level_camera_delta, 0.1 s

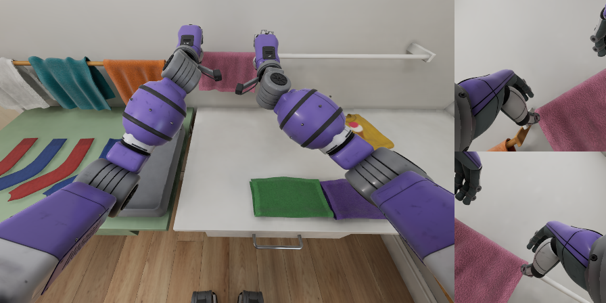R 99 229 592, 1 47 88, 0 -88 47, 37, tips 15 21 124, 21 73 125, 4 73 125, -13 74 121. L -92 219 594, -1 59 81, 1 81 -59, 38, tips 15 -20 124, 21 -73 125, 4 -73 125, -12 -74 122. Base. Head 0 52. Camera 1357, 0 78 62, 100 0 0

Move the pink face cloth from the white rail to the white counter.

R502506512500500500499t500500500i500500500m500500500r500500500 L501508512501500500499t500500500i500500500m500500500r500500500 B500500500 E500500
